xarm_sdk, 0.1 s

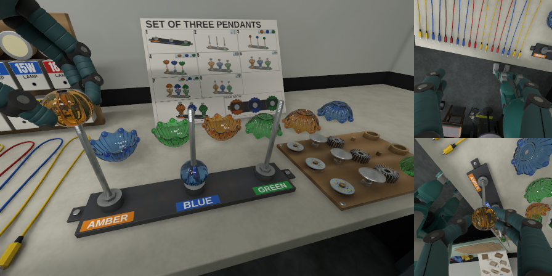R 403 62 175, -20 -38 -90, 89 -45 -1, 34, tips 0 -26 145, 12 26 146, -12 25 146. L 335 372 292, 0 0 -100, 7 -100 0, 126, tips 0 75 145, 12 -74 147, -12 -74 147. Base. Head -18 32. Camera 193 -27 242, 80 -26 -53, -31 -95 0
right.set_servo_cartesian([402.8, 61.9, 175.5, -179.6, 25.3, 63.6])
right.set_gripper_position(232)
right.move_thumb(0.0, -25.8, 144.8)
right.move_index(11.5, 26.1, 146.0)
right.move_middle(-11.5, 25.3, 146.2)
left.set_servo_cartesian([335.2, 371.8, 292.1, 179.9, 0.2, 4.0])
left.set_gripper_position(850)
left.move_thumb(0.0, 75.1, 145.4)
left.move_index(11.5, -74.1, 146.5)
left.move_middle(-11.5, -74.1, 146.5)
base.move(0.0, 0.0, 0.0)
head.move(-17.9, 32.3)

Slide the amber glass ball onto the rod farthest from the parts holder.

right.set_servo_cartesian([402.9, 61.8, 149.3, -179.7, 25.4, 63.4])
right.set_gripper_position(132)
right.move_thumb(0.0, -16.4, 142.1)
right.move_index(11.5, 18.4, 144.1)
right.move_middle(-11.5, 17.8, 144.3)
base.move(-0.1, 0.0, 0.0)
